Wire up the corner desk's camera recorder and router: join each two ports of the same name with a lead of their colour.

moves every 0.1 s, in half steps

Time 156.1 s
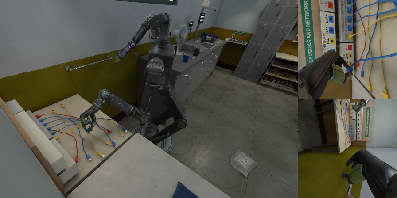C537 R431631567433573516477500403013t515527625i515567625m506544574r490540566l478539559e512541614 L423663381516573433597499523002t515466624i516442625m507456563r490458556l478459551e505662417

L411468531500536500500t505467484i507533482
L411466529501534502500
L412466529501534502500
L413466531502536501500
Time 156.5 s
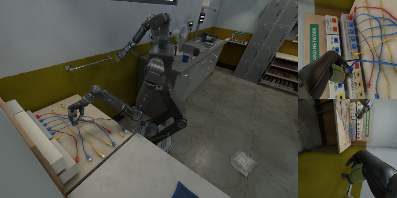C537 R431631567434573516477500403013t515527625i515567625m506544574r490540566l478539559e512541614 L402656387498573431600499497002t515466624i516442625m507455562r490457556l478458551e492657414

L411464531502536501500
L412466529501534502500
L412466529500536500500
L412466529500536500500
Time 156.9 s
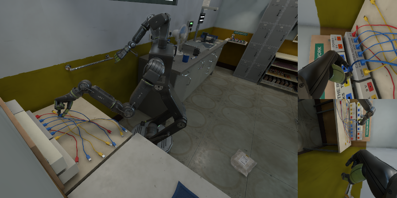C537 R431631567434573516477500403013t515527625i515567625m506544574r490540566l478539559e512541614 L381649394481573435596499471002t515465624i516442625m507455562r490457556l478458551e479650412

L412468527501536502500
L414476520501536502500
L427500500501532502500
L443524481501530502500
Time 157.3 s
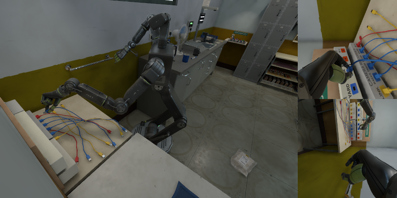C537 R431631567434573516477500403013t515527625i515567625m506544574r490540566l478539559e512541614 L362647396465573441585499448002t515465624i516442625m507455562r490457556l478458551e468640411

L463534473501524502500
L481530476502514501500
L494516485502506501500
L499504496
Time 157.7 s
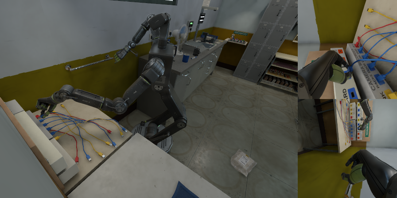C537 R431631567434573516477500403013t515527625i515567625m506544574r490540566l478539559e512541614 L358652392459573446580500440002t515465624i516442625m507455562r490457556l478458551e466637409

hold
hold
hold
hold
L494496493501502498500
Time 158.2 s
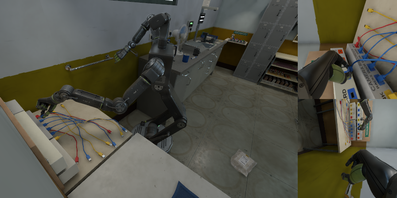C537 R431631567434573516477500403013t515527625i515567625m506544574r490540566l478539559e512541614 L358653392459574446580500440002t515465624i516442625m507455562r490457556l478458551e466637409

L484496486503504495500
L483494482503502497500
L487496485
L495496489
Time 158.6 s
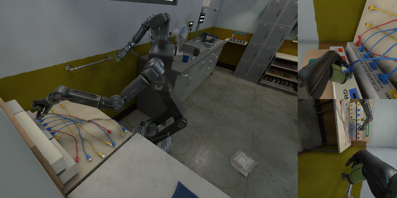C537 R431631567434573516477500403013t515527625i515567625m506544574r490540566l478539559e512541614 L354653389460575448579499439002t515465624i516442625m507455562r490457556l478458551e462632409

L501496496500500500500
hold
hold
L499498498
L495498495
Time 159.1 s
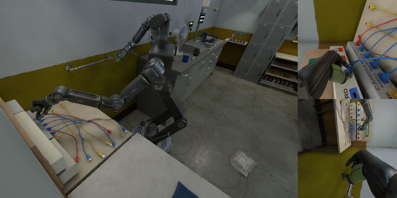C537 R431631567433573516477500403013t515527625i515567625m506544574r490540566l478539559e512541614 L354653388460575448579499439002t515465624i516442625m507455562r490457556l478458551e462632409

L495498495
L495498495
L496498495
L498496494
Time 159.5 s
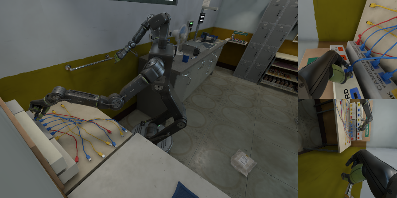C537 R431631567434573516477500403013t515527625i515567625m506544574r490540566l478539559e512541614 L352653387460575448579499439002t515465624i516442625m507455562r490457556l478458551e461630409

L501496496t506467484
L501496498
hold
hold
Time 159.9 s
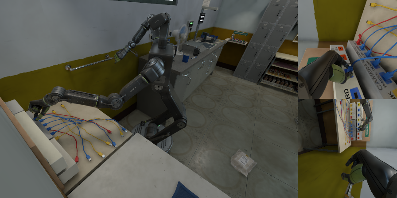C537 R431631567434573516477500403013t515527625i515567625m506544574r490540566l478539559e512541614 L352653387460575448579499439002t516465624i516442625m507455562r490457556l478458551e460630409

hold
hold
L503498495500502500500
L502498493499506498500t505466483i507534481
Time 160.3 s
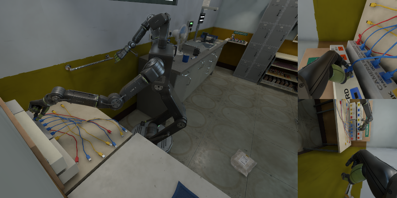C537 R431631567434573516477500403013t515527625i515567625m506544574r490540566l478539559e512541614 L352653387460575448578499438002t516465624i516442626m507455562r490457556l478458551e460629409

L502496491496510495500
L501496487493512491500
L500496484493514490500
L499498482491516490500
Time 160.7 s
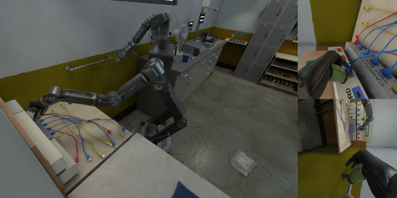C537 R431631568433573516477500403013t515527625i515567625m506544574r490540566l478539559e512541614 L351652386459576450572493431002t518465624i516442626m507455562r490457556l478458551e458625408

L495500476489518489500
L494500472488518487500
L497498474492512492500t501468484
L499500475
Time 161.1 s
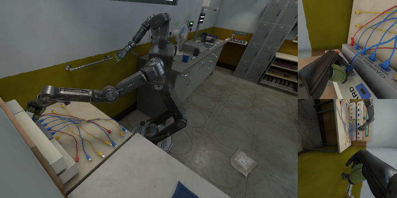C537 R431631568433573516477500403013t515527625i515567625m506544574r490540566l478539559e512541614 L350652384459576450561483423001t522464623i516441626m507455562r490457556l478458551e453617409

L497500476t497469485
L496502478499496502500t498468484
L500502484504486507500
L503500487510476514500
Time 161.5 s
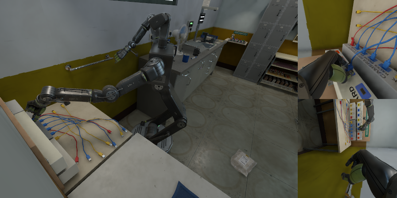C537 R431631568433573515477500403013t515527625i515567625m506544574r490540566l478539559e512541613 L350652384459576450564485425000t522463623i516440626m507455562r490457556l478458551e454618409

L506500490511472518500
L506498492512472520500
L506498492508482512500
hold
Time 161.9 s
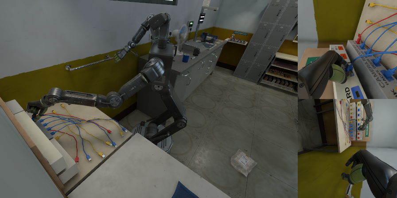C537 R431631567434573516477500403013t515527625i515567625m506544574r490540566l478539559e512541614 L351653385459576450577499436001t518463623i516440626m507455562r490457556l478458551e459627408

Lt504468484
hold
Lt503475489i505529487
L502498493t500491497i501510497
L501498498t500501500i500499500
Lt500503500i500497500
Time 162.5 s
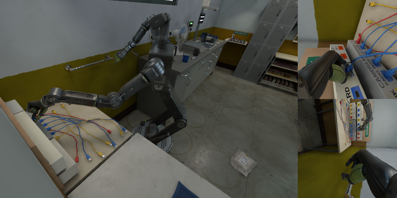C537 R431631567433573516477500403013t515527625i515567625m506544574r490540566l478539559e512541614 L351653385459576449577499436004t518465624i516437626m507455562r490457556l478458551e459627408

Lt500505500i500496500
L499498498t498508500i499495499m500501505r500501502l501502502
L501498502500498500500m500501504r500502506l500501502
L511500516499498502500i499499499m500501505r500500505l501502505
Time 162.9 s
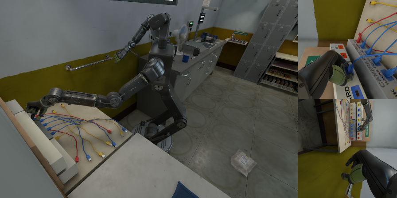C537 R431631567434573516477500403013t515527625i515567625m506544574r490540566l478539559e512541614 L351653384459576449578499437013t516472624i515432625m507456566r490459560l478459553e459627408

L518500526497498503500t499501501m500503505r500501503
L521500530497496503500t499500501i500501500m500502505r500500502
L518500526497496505500r500500502l500500502
L511500516m500500502r500500502l500500502
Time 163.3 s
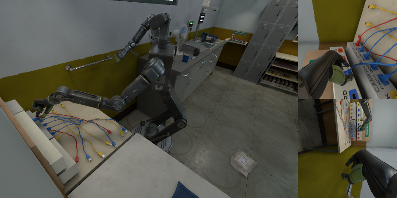C537 R431631567434573516477500403013t515527625i515567625m506544574r490540566l478539559e512541614 L354653390458573446579500439012t516473625i515433625m507458571r490459563l479461557e463633408

Lm500499502r500500502
Lr500500502l500500502
Lr500500502
Lt499495500i500505500m499499502r500501501
hold
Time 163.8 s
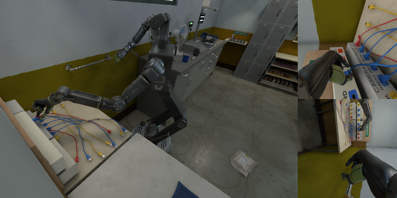C537 R431631567434573516477500403013t515527625i515567625m506544574r490540566l478539559e512541614 L354653390458573446579500439009t515470625i515435625m506457574r490460566l478461559e464634409

Lt500495500i501505500
Lt500495500i500505500
Lt500495500i500505500
Lt500495500i500505500
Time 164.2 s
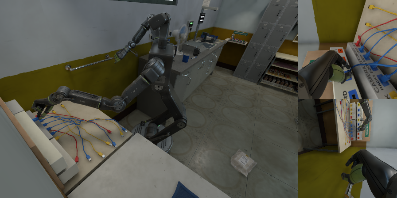C537 R431631567434573516477500403013t515527625i515567625m506544574r490540566l478539559e512541614 L354653390458573446579500439001t515465625i516442626m506457575r490460566l478461559e464634409

Lt500495500i501505500
L502498499t500494500i501505500
Lt500498499i501503500
L503498495t501487495i502512495m500500498r500500499l501500499
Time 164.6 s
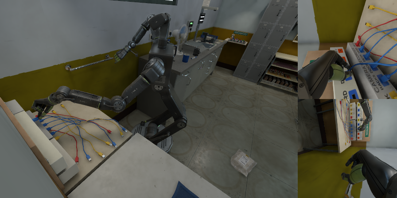C537 R431631567433573516477500403013t515527625i515567625m506544574r490540566l478539559e512541614 L354653390458573446579500439000t516463625i516444626m506457575r490460566l478461559e464634409

L502496491t502476489i504523489m501500497r500500497l501500497
L499496488t503470487i505528486m501500497
L496496485t503470487i506529486m500500497r500500497l501500497
L496498485498498501500t501475490i504523490m500500497r500500497
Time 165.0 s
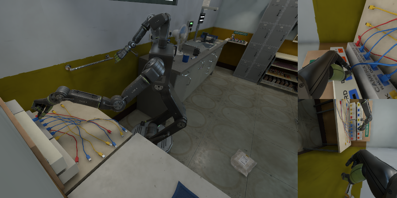C537 R431631568433573516477500403013t515527625i515567625m506544574r490540566l478539559e512541614 L354653390458574447579500439000t517461625i516446626m506457571r490460562l479461556e463633408

Lt500481493i503518493m500500497l500500498
Lt499487495i502512495m500500497r500499498l500499498
Lt498491497i500508497l500499499
Lm500500501r500499500l500500501
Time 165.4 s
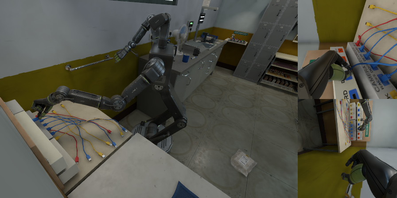C537 R431631568433573516477500403013t515527625i515567625m506544574r490540566l478539559e512541614 L354653390459574446579500439000t517461625i517446626m506456567r490459560l479460554e463633408

hold
Lm500500502r500500502l500500502
L495498481
L494498477
L492496473
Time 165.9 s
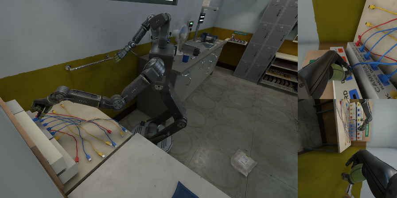C537 R431631568433573515477500403013t515527625i515567625m506544574r490540566l478539559e512541614 L354653390459574446579500439000t517461625i516446626m506457569r490459562l478460556e463632408

L493498469
L492500473
L494502477
L494504477
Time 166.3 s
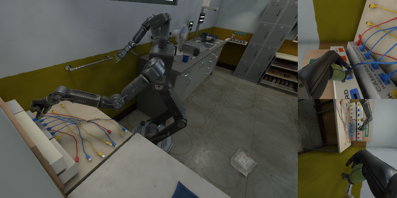C537 R432631568433573515477500403013t515527625i515567625m506544574r490540566l478539559e511541613 L353653389459574447579500439000t517461625i517446626m506457569r490459562l478460556e462631408

L496504478
L497504482
L499502488
hold
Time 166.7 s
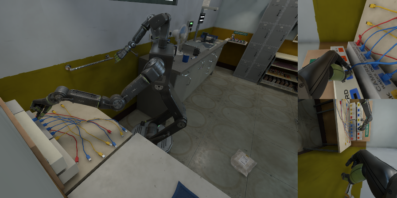C537 R431631568433573516477500403013t515527625i515567625m506544574r490540566l478539559e511541613 L353653389459573446579500439000t517461625i516446626m506457569r490459562l478460556e462632408

L499502488
hold
hold
L500500492t499492498i501507498m500500501r500500501
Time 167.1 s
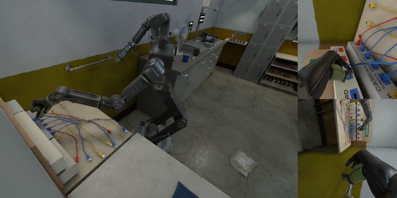C537 R431631568433573515477500403013t515527625i515567625m506544574r490540566l478539559e512541614 L353653389459573446579500439000t517461625i516446626m506457569r490459562l478460556e463632408

L501498496t499500499i500499499m500500503r500500502l500500501
Lt499508500i499491500m500500504l501501503
L501496498t499511500i499489500m500500504r500500502
L511486511t498512500i498488500r500500502l500501502
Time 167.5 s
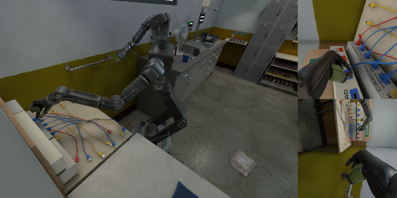C537 R431631567434573516477500403013t515527625i515567625m506544574r490540566l478539559e512541614 L353653389459573446580500439004t516467625i516439625m506457574r490459564l479461559e463632408

L526478526i499493500e512520505
L545468535500494500500t500502500i500498500
L562466535500488500500
L569476508500476500500t500499500
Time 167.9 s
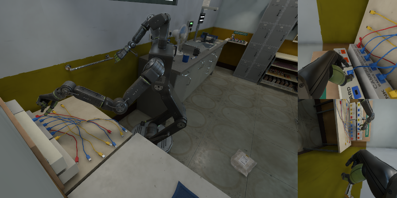C537 R431631567434573516477500403013t515527625i515567625m506544574r490540566l478539559e512541614 L362647395461573444582500443014t515474625i515433625m506457575r490459565l478461559e468638408

L566492477500468500500
L566500461500464500500
L565502457500462500500
L562502456500462500500
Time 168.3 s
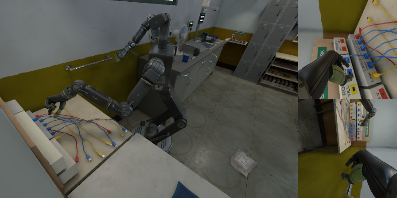C537 R431631567434573516477500403013t515527625i515567625m506544574r490540566l478539559e512541614 L377646388476573436594500466013t515473625i515433625m506457575r490459565l478461559e476644407

L563502457501462498500
L565500457501462498500
L565500457500462500500e520516505
L563502457498464501500
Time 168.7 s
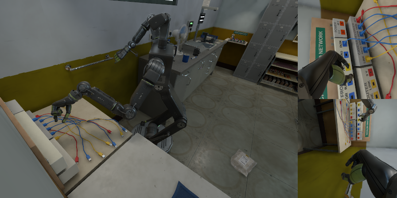C537 R431631567434573516477500403013t515527625i515567625m506544574r490540566l478539559e512541614 L392647378496573432600500494013t515473625i515433625m506457575r490459565l478461559e481648407

L563502457500464500500
L564500455500462500500
L565500457499462498500
L563502457499464498500
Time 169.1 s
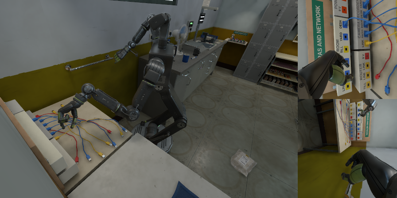C537 R431631567434573516477500403013t515527625i515567625m506544574r490540566l478539559e512541614 L406647368515573433598500522013t515473625i515433625m506457575r490459565l478461559e486650406

L562500456500464500500
L564500455500462500500
L562506456500462500500
L555526460500464500500
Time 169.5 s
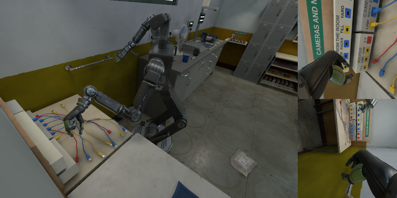C537 R431631567434573516477500403013t515527625i515567625m506544574r490540566l478539559e512541614 L421648358533573440588500548013t515473625i515433625m506457575r490459565l478461559e489651405

L547552466499468498500
L528578480499474498500
L510594491500482500500
L501598498500486500500
